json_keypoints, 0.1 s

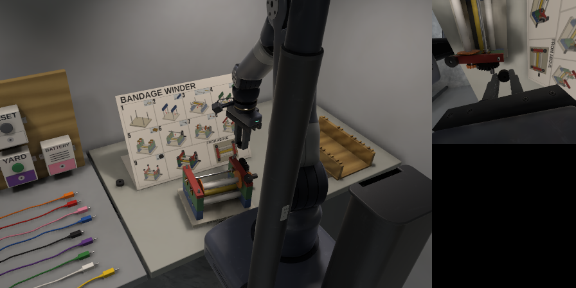R 396 -74 159, -1 0 -100, 99 13 -1, 24. Base. Camera -409 462 851, 71 -39 -59, -46 -89 4
{"arm": {"points": [396.6, -73.6, 279.1, 374.1, -76.8, 159.2, 417.8, -71.1, 159.0]}, "base": [0.0, 0.0, 0.000]}

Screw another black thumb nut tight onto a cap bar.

{"arm": {"points": [393.8, -64.9, 282.8, 384.0, -69.0, 162.9, 402.3, -59.9, 162.8]}, "base": [-0.1, -0.1, 0.000]}
